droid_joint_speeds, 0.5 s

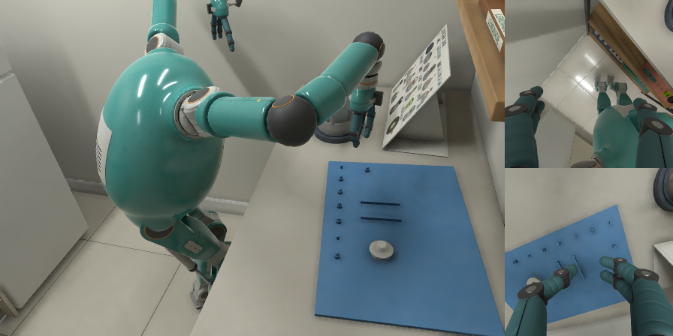R joints 131 105 -95 111 110 -95 -3, 414 -396 179, -1 0 -100, 81 58 0, 31, tips 0 -25 146, 12 24 146, -12 24 146. L joints 153 95 -86 131 -45 101 -19, 287 236 278, 0 0 -100, 0 -100 0, 126, tips 0 75 145, 12 -74 147, -12 -74 147. Torso joints 417. Base. Camera -142 -1112 767, 27 75 -60, 91 -40 -9

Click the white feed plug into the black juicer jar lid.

[-0.01, 0.49, -0.24, -0.11, -0.20, 0.04, -0.65, 0.75, 0.000, 0.000, 0.000, 0.000, 0.000, 0.000, 0.000, 0.000, 0.000, 0.01, 0.00, 0.00, 0.00, 0.00, 0.01, 0.00, 0.00, 0.000, 0.000, 0.000, 0.000, 0.000, 0.000, 0.000, 0.000, 0.000, -0.002, 0.000, 0.000, 0.000]
